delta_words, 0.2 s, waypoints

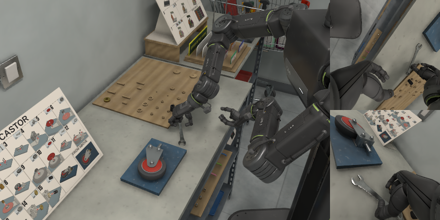R 63 910 1077, 0 100 0, -100 0 -5, 20, tips 14 16 90, 14 61 92, 5 36 62, -8 33 56, -18 32 50. L 228 852 1090, -78 0 62, 0 -100 0, 25, tips 12 -21 105, 20 -58 106, 5 -59 105, -8 -34 56, -18 -33 50. Base. Camera 938, 0 61 79, 100 0 0

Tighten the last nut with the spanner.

R down 12 near 1 tipaway 0 close 5t500503500i500497500m500500500r500500500l499500500 L right 0 open 1t500500500i500499500m500500500r500500500l501500499 B500500500
